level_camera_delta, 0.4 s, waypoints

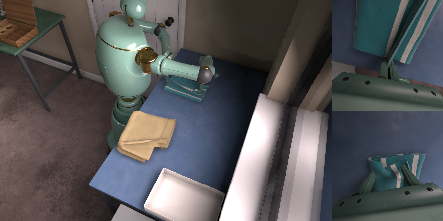R 247 1290 1277, -2 100 -3, -30 -4 -95, 72. L 6 1302 1348, 0 100 -1, -35 -1 -94, 3. Base. Camera 1338, 0 77 63, 100 0 0

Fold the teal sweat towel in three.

R490499469496508501479 L500500500500500500497 B500500500
